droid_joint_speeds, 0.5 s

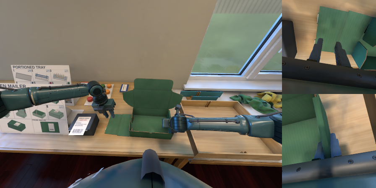R joints 70 38 -107 109 29 -66 92, 469 -140 28, 53 -1 -85, 0 -100 1, 9. L joints 80 51 -99 98 87 -68 47, 459 222 83, 0 -14 -99, 0 -99 14, 30. Torso joints 440. Base. Camera 112 7 576, 75 6 -66, 8 -100 0

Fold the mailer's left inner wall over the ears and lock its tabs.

[-0.01, 0.00, 0.00, 0.00, -0.01, 0.00, 0.01, 1.00, -0.01, 0.02, 0.00, -0.01, 0.00, 0.01, -0.03, 0.73, 0.000, 0.000, 0.000, 0.000]
